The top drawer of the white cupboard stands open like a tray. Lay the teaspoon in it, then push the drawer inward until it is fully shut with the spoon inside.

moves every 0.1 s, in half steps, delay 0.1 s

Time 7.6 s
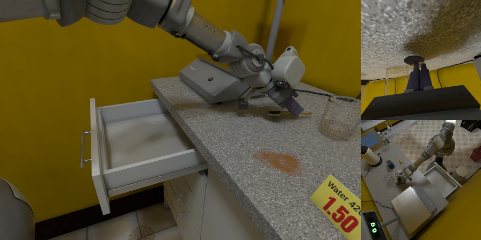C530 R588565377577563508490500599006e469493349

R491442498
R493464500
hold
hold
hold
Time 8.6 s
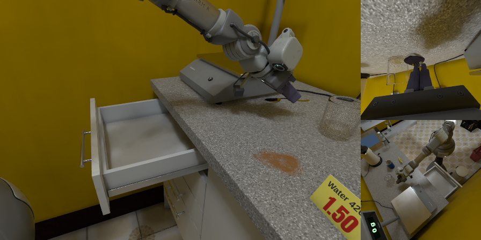C530 R581556377577563511486500599006e465481349

R371500517499476502500
R363502518500476503500
R360502518499474504500
R358502517499474504500
R358502517498474503500
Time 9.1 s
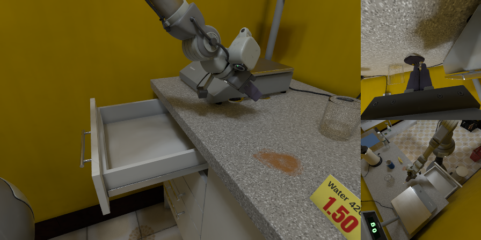C530 R554556380574563524470500595006e453462348

R357502519499474502500
R359502520499472502500
R359502526500470503500
R360502531499470504500
R362502538499468504500
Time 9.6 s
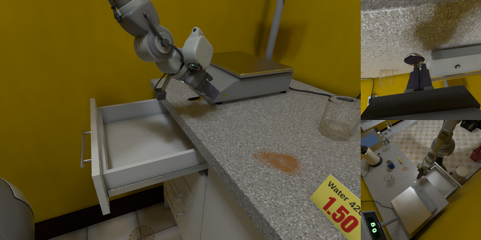C530 R524557384567564537451500587006e442449346

R363502546498464503500
R366502553499462502500
R367502562499458502500
R370502571499456502500
R376504579498454503500
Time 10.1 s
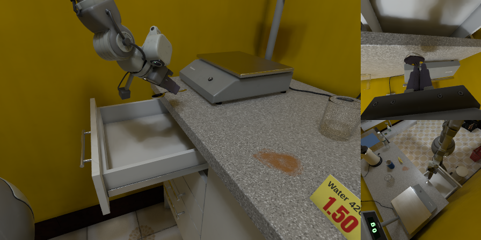C530 R496557395554566553430500571006e433443344

R384514582498452503500
R393530584498452503500
R410558575499454502500e511544539
R431584563499460502500
R456606544502468501500
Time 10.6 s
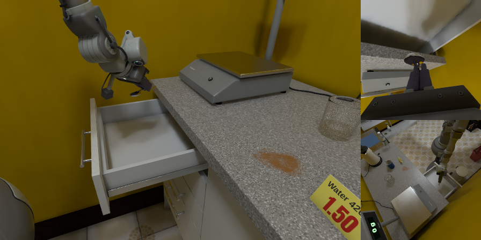C530 R473563411534567566411501545006e430445347

R475616529502476501500
R491620515502480501500
R497620510500484500500
R501616508500486500500
R501608508500488500500
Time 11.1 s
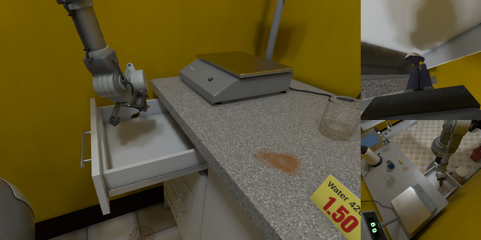C530 R468587417522567571404500529006e438464359

R501586506500490500500
R500560503500492500500
R500532500
hold
hold
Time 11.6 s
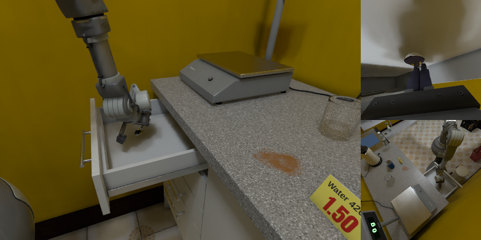C530 R468602418517567572403500523006e443480364

hold
R500500500
R500504500
R500510500
R500512500
R500514500
R500512500
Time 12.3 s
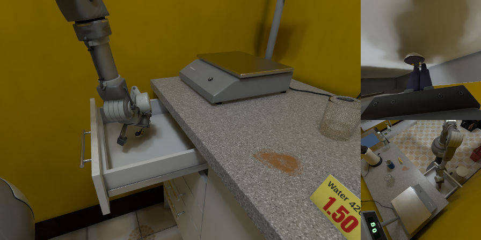C530 R468604418517567572403500523006e443481364

R501510498
R501508498
R501508498
R500510500
R500510500
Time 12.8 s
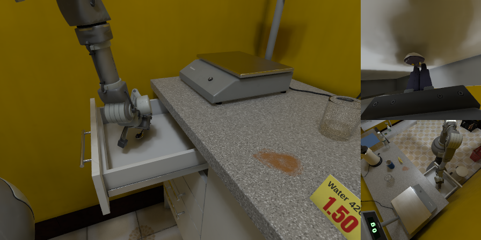C530 R469606418517567572403500523006e443484365

R500510500
R500508500
R498510499
R500500500500500500500
hold
hold
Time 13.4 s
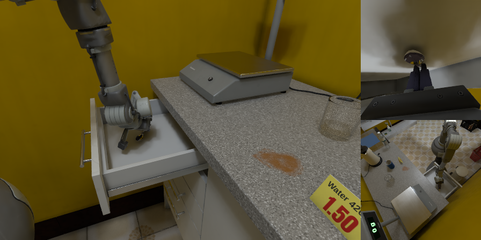C530 R469607418517566573403500523006e444486365

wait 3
R500500500499500502530
hold
hold
R500498500498500499500
hold
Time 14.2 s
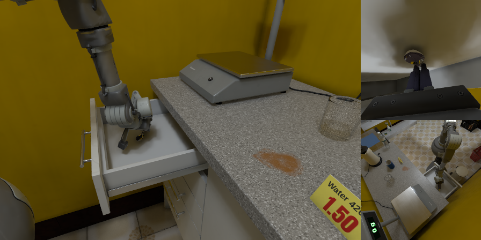C530 R469607418517567572403500523013e444485365

hold
hold
hold
R498490499
R500476497
R498450496500502500500
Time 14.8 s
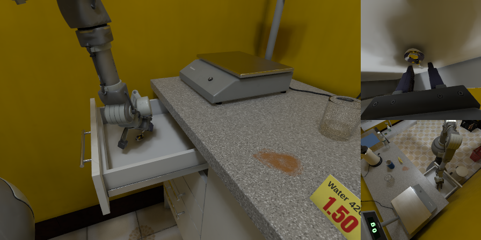C530 R469606418517567572403500523036e443485365

R499424494
R499396492500504500500
R495378491500506500497
R480372490500510500500
R460378492502512501500
